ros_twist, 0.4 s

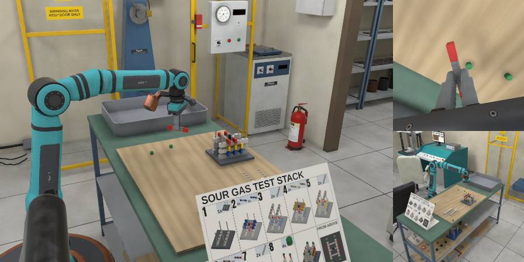R 363 566 118, 0 0 -100, 7 -100 0, 9. Base. Camera 1065 -829 758, -37 84 -39, 92 40 1

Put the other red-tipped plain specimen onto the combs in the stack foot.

twist: {linear: {x: 0.225, y: 0.030, z: 0.090}, angular: {x: 0.00, y: -0.01, z: -0.65}}
gripper: {position: 0.000}
cmd_vel: {linear: {x: 0.000, y: 0.000}, angular: {z: 0.000}}
